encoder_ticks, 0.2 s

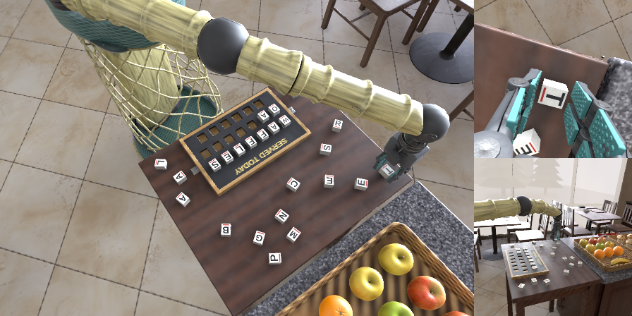R joints 95 0 46 33 -49 -72 -47, 1027 -32 905, 0 0 -100, 95 -32 0, 41. Torso joints 691. Base. Camera 950 -596 1768, -31 35 -89, 80 60 -4
3131,2050,2568,2426,1495,1228,1514,41,691,0,0,2048

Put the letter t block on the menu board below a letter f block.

3126,2048,2566,2422,1496,1230,1513,23,691,0,0,2048
